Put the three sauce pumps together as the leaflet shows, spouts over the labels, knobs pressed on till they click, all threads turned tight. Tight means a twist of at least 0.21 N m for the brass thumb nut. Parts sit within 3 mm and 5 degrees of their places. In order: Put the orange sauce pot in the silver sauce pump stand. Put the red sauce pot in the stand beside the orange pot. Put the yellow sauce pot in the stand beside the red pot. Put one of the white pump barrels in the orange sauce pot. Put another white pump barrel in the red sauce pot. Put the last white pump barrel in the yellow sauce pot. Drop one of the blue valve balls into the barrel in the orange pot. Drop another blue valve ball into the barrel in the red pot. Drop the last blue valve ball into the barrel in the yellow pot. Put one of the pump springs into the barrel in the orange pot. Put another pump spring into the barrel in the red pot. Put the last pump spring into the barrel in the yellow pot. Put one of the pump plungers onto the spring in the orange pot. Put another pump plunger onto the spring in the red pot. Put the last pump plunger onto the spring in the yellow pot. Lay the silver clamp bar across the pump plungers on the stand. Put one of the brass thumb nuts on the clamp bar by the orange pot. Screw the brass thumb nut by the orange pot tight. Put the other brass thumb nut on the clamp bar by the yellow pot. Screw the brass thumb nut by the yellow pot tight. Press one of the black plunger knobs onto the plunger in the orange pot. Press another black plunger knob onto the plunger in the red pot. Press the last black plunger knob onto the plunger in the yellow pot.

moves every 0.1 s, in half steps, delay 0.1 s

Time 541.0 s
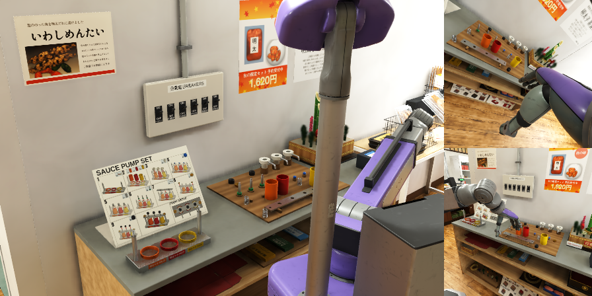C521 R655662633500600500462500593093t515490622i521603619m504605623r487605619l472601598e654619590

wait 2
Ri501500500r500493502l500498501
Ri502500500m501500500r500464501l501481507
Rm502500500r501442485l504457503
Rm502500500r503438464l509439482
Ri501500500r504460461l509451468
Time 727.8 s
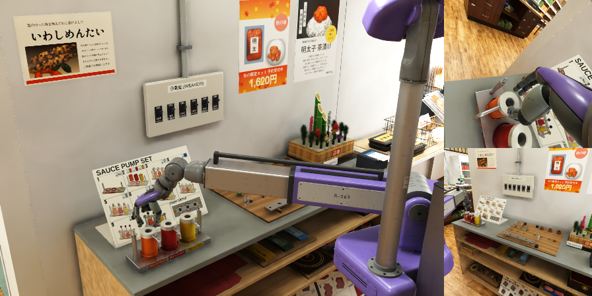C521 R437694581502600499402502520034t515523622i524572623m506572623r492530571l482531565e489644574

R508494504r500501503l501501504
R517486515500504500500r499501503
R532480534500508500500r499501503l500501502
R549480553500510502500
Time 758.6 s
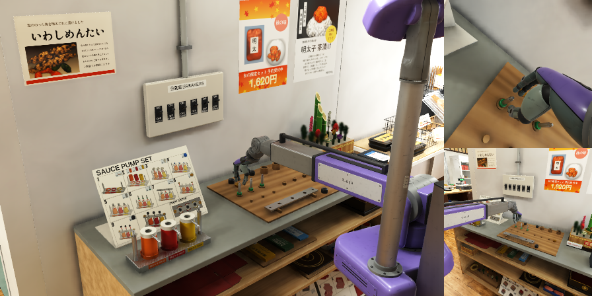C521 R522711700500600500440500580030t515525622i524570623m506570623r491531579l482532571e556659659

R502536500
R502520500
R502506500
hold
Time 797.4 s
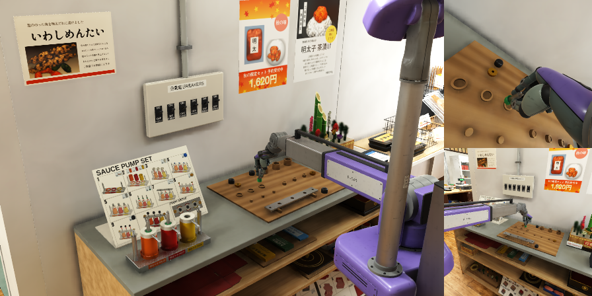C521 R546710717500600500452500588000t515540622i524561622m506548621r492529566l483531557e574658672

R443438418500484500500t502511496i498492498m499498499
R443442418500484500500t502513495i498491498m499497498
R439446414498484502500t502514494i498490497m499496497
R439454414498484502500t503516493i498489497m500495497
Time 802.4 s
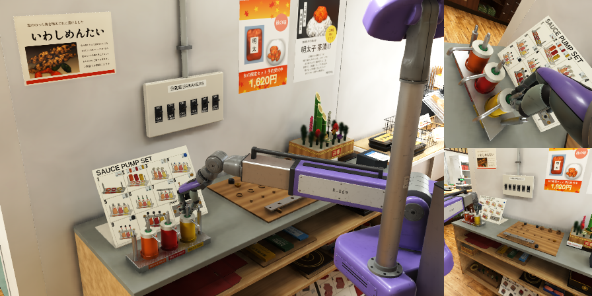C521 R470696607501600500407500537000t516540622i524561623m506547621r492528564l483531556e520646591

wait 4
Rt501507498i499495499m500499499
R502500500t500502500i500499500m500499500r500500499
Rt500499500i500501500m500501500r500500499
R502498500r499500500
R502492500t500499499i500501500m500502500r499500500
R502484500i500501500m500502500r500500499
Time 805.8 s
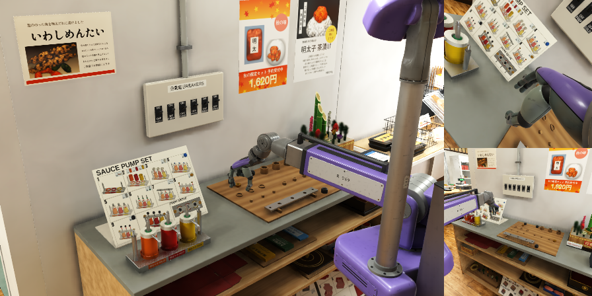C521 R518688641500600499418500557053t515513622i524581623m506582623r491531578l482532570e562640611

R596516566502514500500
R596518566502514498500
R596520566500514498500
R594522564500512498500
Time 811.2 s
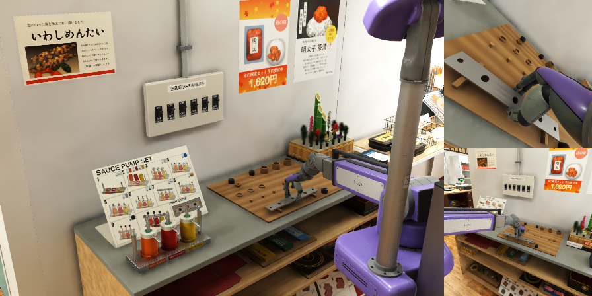C521 R578723683500600500437500578034t515521622i524570623m506570623r492530574l483531565e606668641

Rr500499496l500499496
hold
R500494500r500499496
R498482498r500499496l501501498
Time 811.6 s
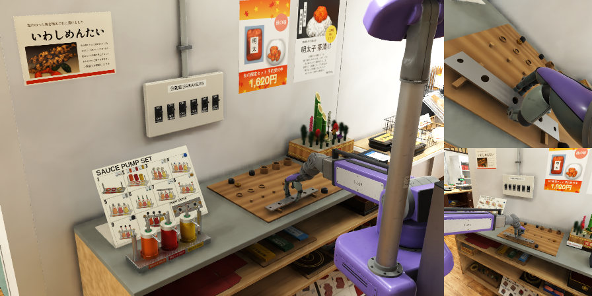C521 R577723683500600500437500578034t515520622i524570623m506570623r492529570l483530560e606668641

R494468494
R479454483500502500500r500500496
R462448470
R442440457
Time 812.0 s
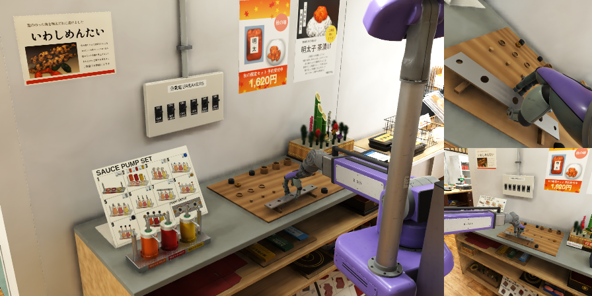C521 R576718682500600500438500578034t515520622i524569623m506570623r492528566l484531557e604664639

R429438448
R419436443
R419440441
R419444439
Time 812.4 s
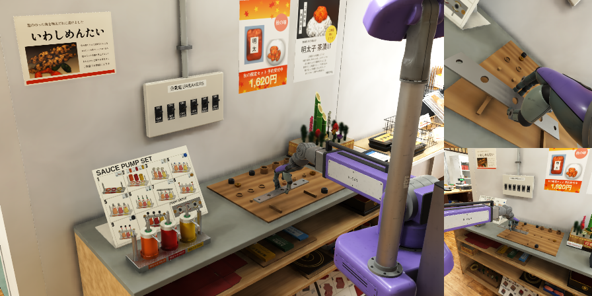C521 R562706673501600500438500579034t515520622i524569623m506570623r492528566l484531557e594654631

R417446439
R413454439500500502500
R412460437
R410464435
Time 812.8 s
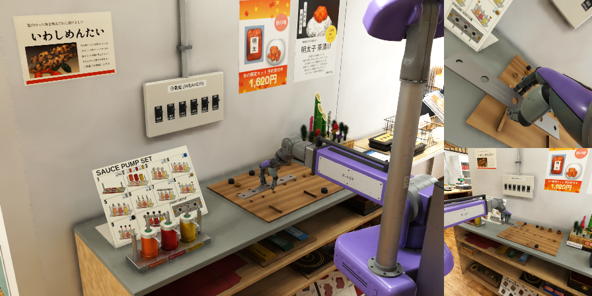C521 R546696661501600500438500579034t515520622i524569623m506570623r492528566l484531557e581646621

R410466433
R410468435t504529490r500501497
R410468435
R412468435
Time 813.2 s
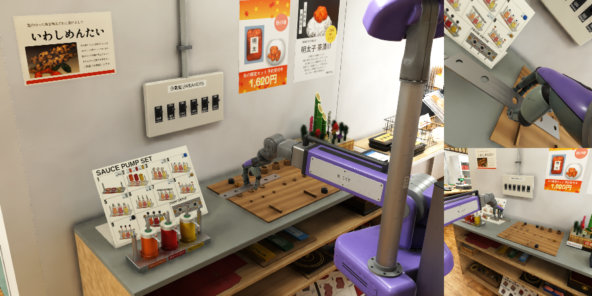C521 R527690648500600500438500579034t515520622i524569623m506570623r492528565l484531557e565641611

R412466435
R412466435
R410466433
R410470433
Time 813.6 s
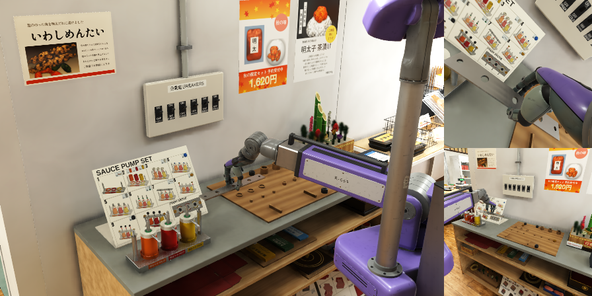C521 R509684635500600500438500579034t515521622i524570623m506570623r492529565l484531557e550636601

R410478435
R408482432
R408486432
R406486430
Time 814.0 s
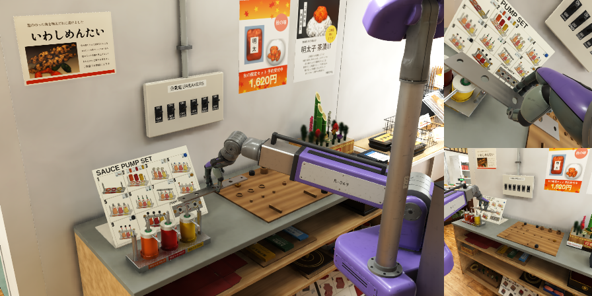C521 R491680622500600500438500579034t515521622i524570623m506570623r492529565l484531557e533632591

R408488430
R408488430
R410490433
R412492435
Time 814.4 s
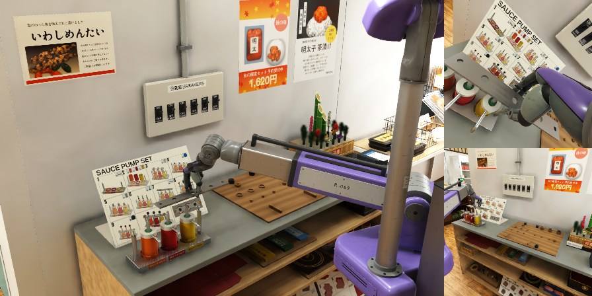C521 R474678610500600500438500579034t515520622i524570623m506570623r492529565l484531557e516631581

R417496439
R435500452
R454508465
R479518483
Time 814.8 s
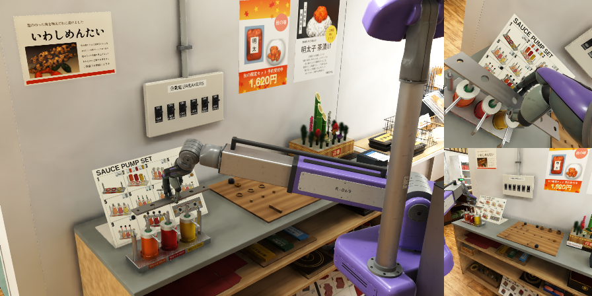C521 R456677597500600500438500579034t515521622i524570623m506570623r492529565l484531557e500630571

R492524494
R502516498
R502506498
hold
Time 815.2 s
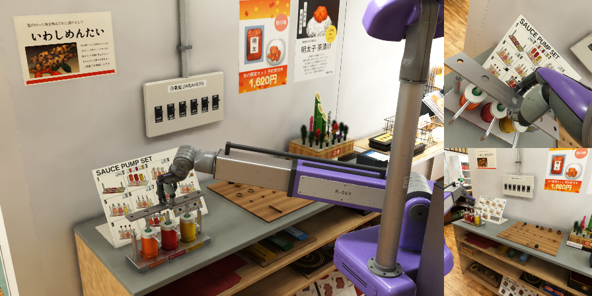C521 R452681594500600500438500579034t515521622i524570623m506570623r492529565l484531557e497634570

hold
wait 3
R504496502
hold
hold
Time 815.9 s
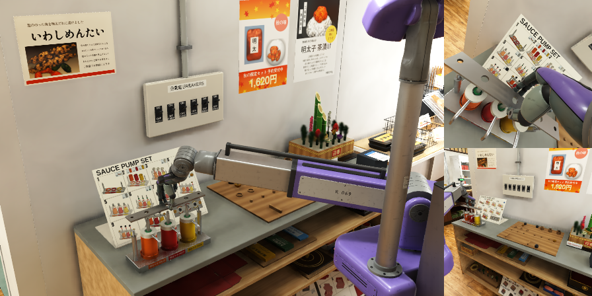C521 R452682594500600500438500579034t515521622i524570623m506570623r492529565l484531557e498634570

hold
R504504500
R504512502
R504516504498500502500
R504516504
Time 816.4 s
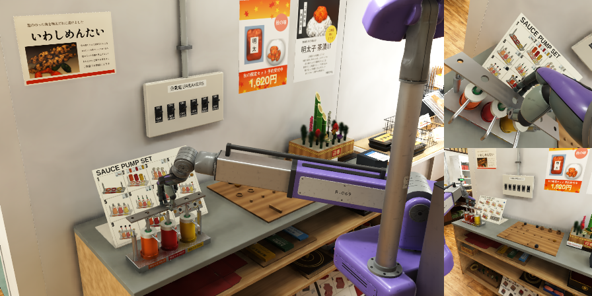C521 R453683594500600500438500579034t515521622i524570623m506570623r492529565l484531557e498635570

hold
hold
R502496500
hold
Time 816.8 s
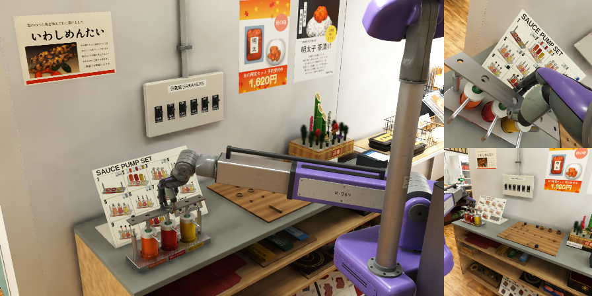C521 R453686595499600499438500579034t515521622i524570623m506570623r492529565l484531557e498637571

hold
R502498498
R500502498
R500506498
R500506500
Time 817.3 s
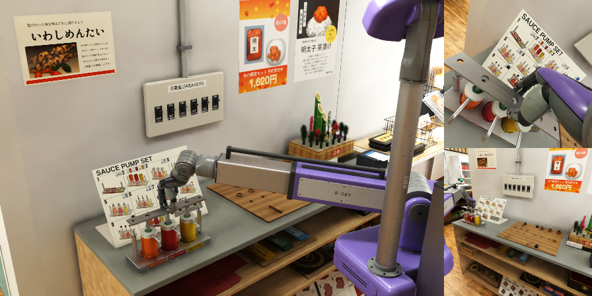C521 R453686595499600499438500579034t515521622i524570623m506570623r492529565l484531557e498638570

R502508500
R502508500
R502508500
R502508500
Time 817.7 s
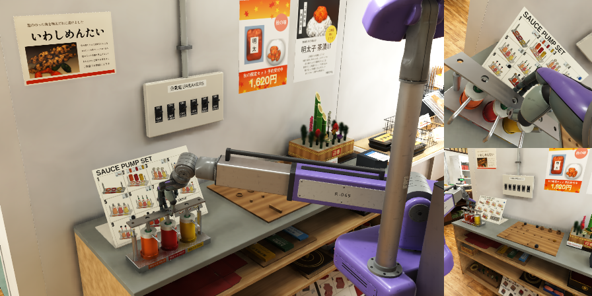C521 R453688595499600499438500579034t515521622i524570623m506570623r492529565l484531557e498639570

R502508500
R502508500
R502508498
R502508498
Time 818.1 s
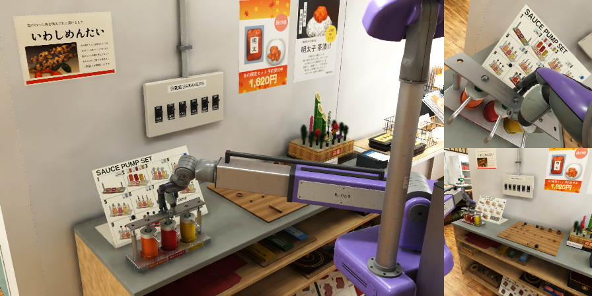C521 R452690595499600499438500579034t515521622i524570623m506570623r492529565l484531557e498641570

R502506496
R502506498t502528490i498484496
R502508498
R502508500
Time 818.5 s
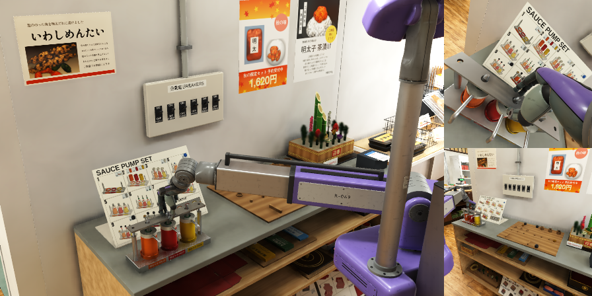C521 R452693594499600499438500579034t515521622i524570623m506570623r492529565l484531557e498643570

R502508500
R502508500
R502508498
R502508498
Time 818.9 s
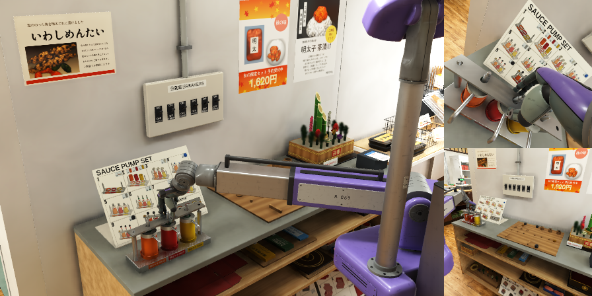C521 R452695594499600499438500579034t515520622i524569623m506570623r492529565l484531557e498645570

R502508500
R502508500
R502506500
hold
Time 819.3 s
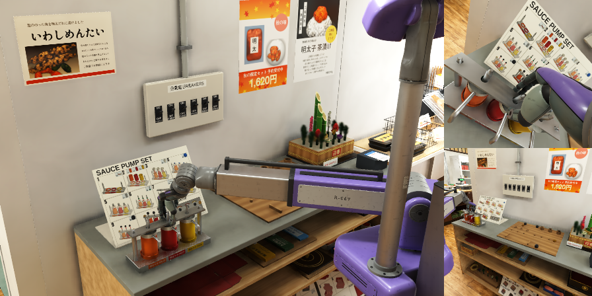C521 R452697594499600499438500579034t515520622i524569623m506570623r492529565l484531557e498647570

hold
R502500500t502522494i499488498m500490497l500501500
Rt501508498i500496499m500497499r500500499l500500501
Rt500499500i500501500m500501500r500500501l500500501
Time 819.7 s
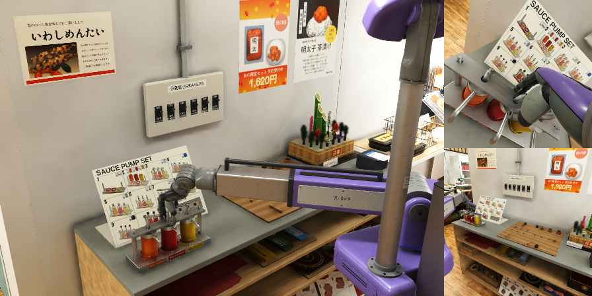C521 R452698594499600499438500579034t515520622i524570623m506570623r492529565l484531556e498648570

R502498500r500500501l500499500
R502494500i500501500m500501500
R502484500t500500499i500501500m500502500r500500499
R502464500t500498500i500503500m500503500
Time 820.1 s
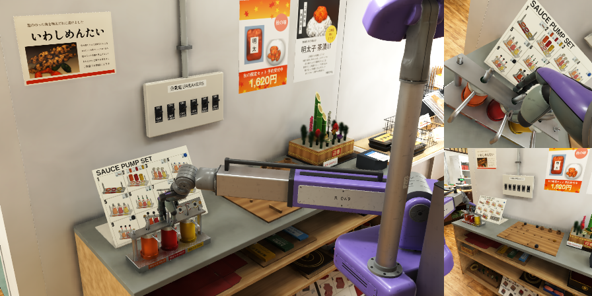C521 R452698594499600499438500579038t515518622i524571623m506571623r492529565l483531556e498647570

R502442500t500495500i500508500m500507500r500500503l500500505
R502432500t500495500i500509500m500509500r500499505
R502434500t500497500r499502509l500501510
R502454500r499502507l500501506
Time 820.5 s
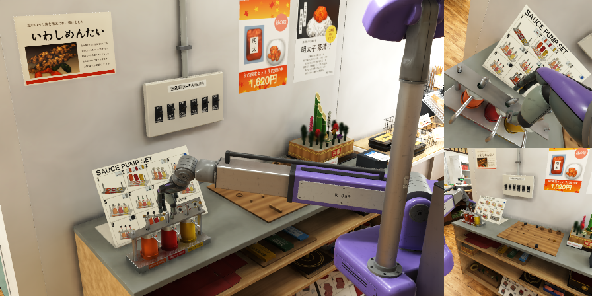C521 R452689594499600499438500579048t515514622i524578623m506577623r493529568l483530559e498640570

hold
Rr500501503l500500502
Rr500501503l500501502
Rl500501502
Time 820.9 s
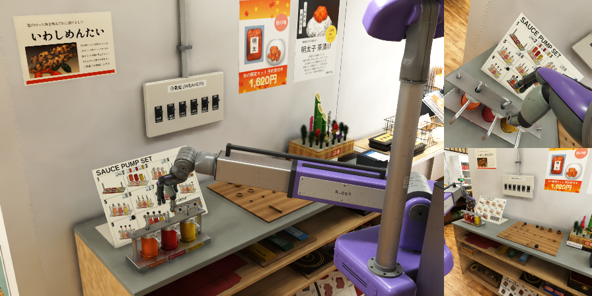C521 R452683594499600499438500579052t515513622i524581623m506581622r492531575l483531565e498635570

Ri499502500m500499500
Rt500495501i498507499m499490498l500500501
Rt500486501i495515498m499475489l500500501
Rt500480500i494519496m499464476l500500502
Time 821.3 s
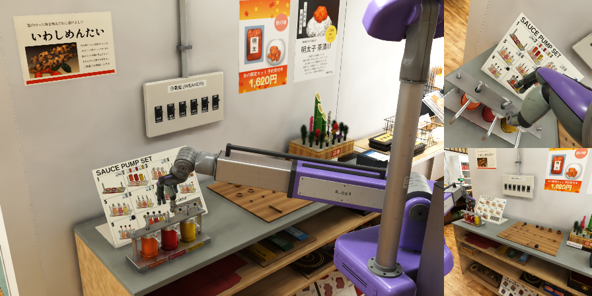C521 R452683594499600499438500579053t515513622i523583623m506579622r492531577l483532567e498635570

Rt500482499i494516496m500467470l500501503
Rm501479476
Rm501493491
Rm501497494
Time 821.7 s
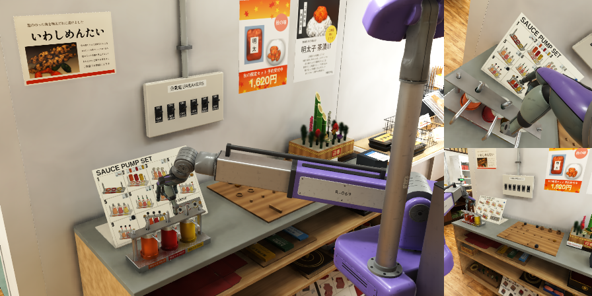C521 R452683594499600499438500579064t515491622i516603619m506538591r492532578l482532570e498635570

Rl500500501
R502490500502498500500
R502474500502492498500
R502464500502482498500
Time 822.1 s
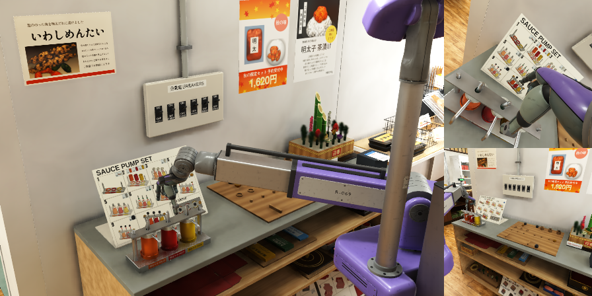C521 R452682594499600500437500578064t515491622i516603618m506537587r492532578l482532570e498635570

R502462500500474500500
R502468500500466500500
R504476500500462500500
R502486500500460500500
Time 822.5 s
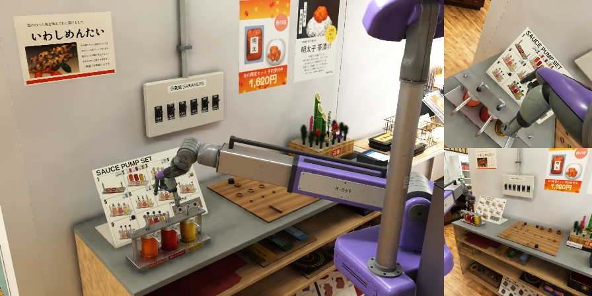C521 R452676594500600500424500565064t515491622i516603618m506536587r492532578l482532570e500629572

R502492500500462502500
R502496502500462502500
R504500500498464500500
R502502500498468500500
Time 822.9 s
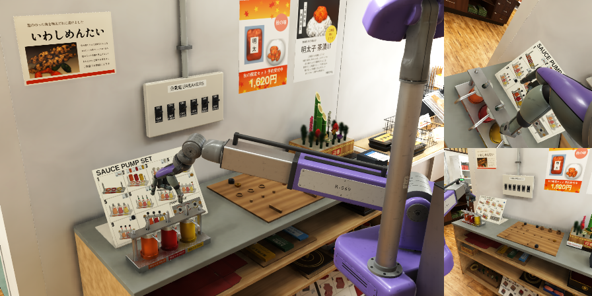C521 R452675594500600501411500545064t515491622i516603618m506536587r492532578l482532570e503628578

R502502500500476500500
R502500500500484500500
hold
R502498500
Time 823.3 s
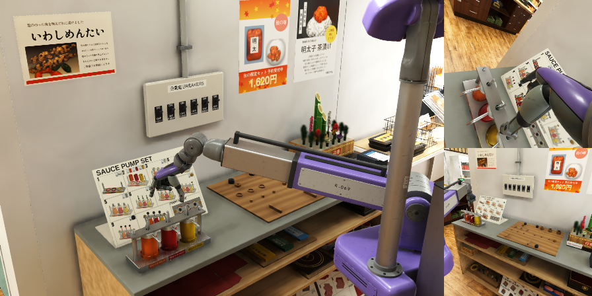C521 R452676594500600500404500528064t515491622i516603618m506536587r492532578l482532570e504628582

hold
hold
B504503500
B514510500
B526519500
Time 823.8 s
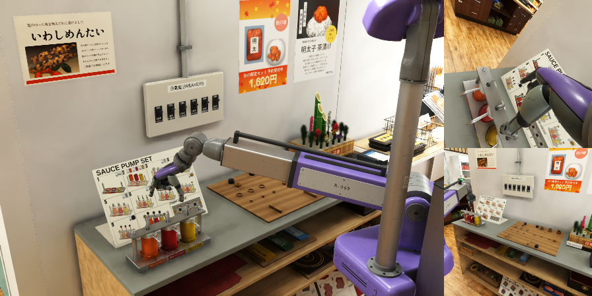C521 R452675595500600500404500528064t515491622i516603618m506536587r492532578l482532570e503628583

B534525500
B535525500
B527520500
R508494498500500502500 B515511500
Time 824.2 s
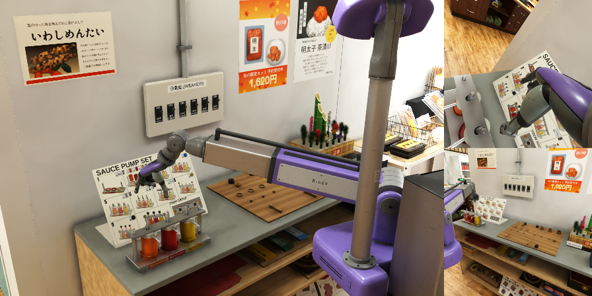C521 R436676604501600500404501528064t515491622i516603618m506536587r492532578l482532570e490629591

hold
hold
hold
hold
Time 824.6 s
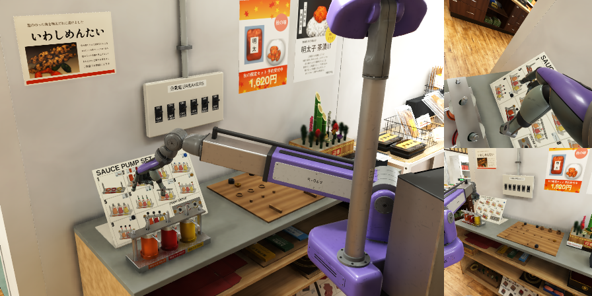C521 R435675605500600500404500528064t515491622i516603618m506536587r492532578l482532570e487628593

R515502517500508500500t501504500i500498501
R534504534500516500500t500507500i499495502
R555508557500526500500t500510500i499492502
R564510572500534500500t500511500i500490502
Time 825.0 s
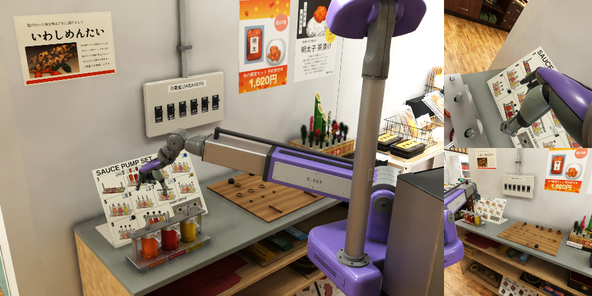C521 R438676610500600500406500535057t515496622i515600620m506536587r492532578l482532570e489629595

R571512580500538500500t500511500i500491502
R575514585500540500500t500511500
R577514583502540500500t500510500i500496501
R577512585502540498500t500508500i500494501
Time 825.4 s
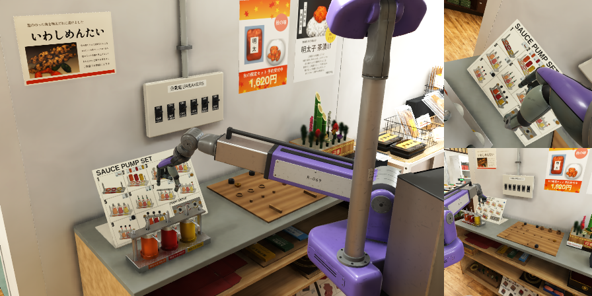C521 R452679625499600499418500557039t515509622i515590622m506536587r492532578l482532570e499632602

R577510585500540498500t500506500i500492501
R577510585500540498500i500490501
R577512587502542500500t500503500i500491500
R575514589502542500500t500503500
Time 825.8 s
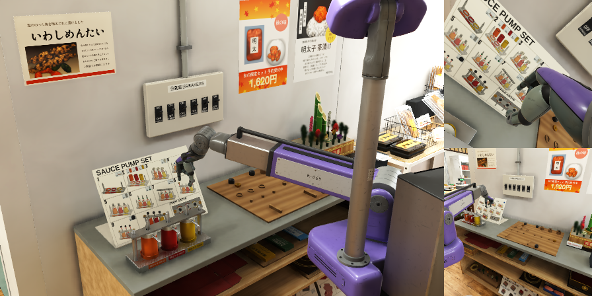C521 R465681640500600499434500575029t515516622i515583623m506536587r492532578l482532570e509634610

R573514590502542498500t500503500i500496500
R573516592500540498500t500499500i500495500m500500499
R571518592500540498500t501507498i501487499m500499496r500499496l501500498
R571518594500540500500t500498500i499500500m499500500r499500500l500500501
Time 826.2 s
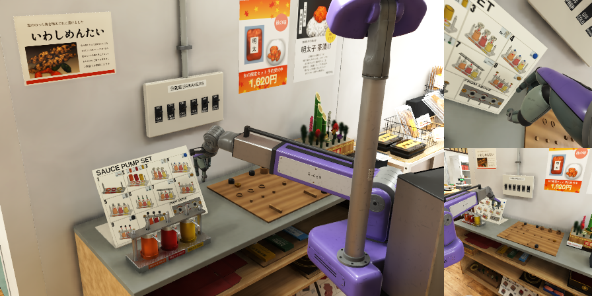C521 R481685660500600499460500592022t515518622i516574623m506536587r492532578l482532570e516637620

R568518598502540498500t500501500m500500501l500500501
R566520598502540498500r500500501
R562524598502540498500i500503500
R560530600502538500500
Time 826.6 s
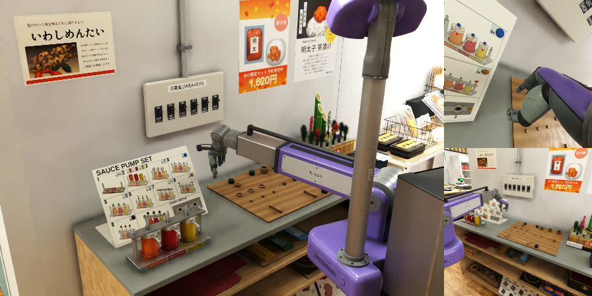C521 R492689676500600500483500598021t515519622i515574623m506536587r491532578l482532570e520640634

R558534600502536500500
R558538600500538500500
R558542596500538498500
R557544593502536498500
